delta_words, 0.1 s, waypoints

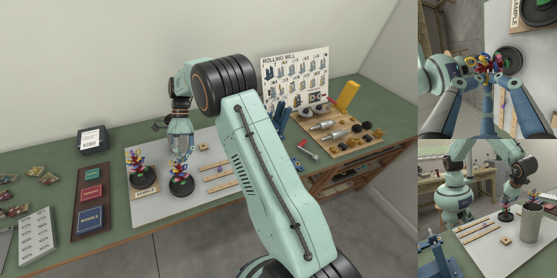R -101 578 445, 0 78 -63, 25 61 75, 0, tips 0 -7 146, 6 4 146, -6 4 146. Base. Camera 735, 0 73 69, 100 0 0

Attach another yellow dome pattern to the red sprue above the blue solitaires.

R up 1 tipaway 0t500498499i501500499m499500499 B500500500
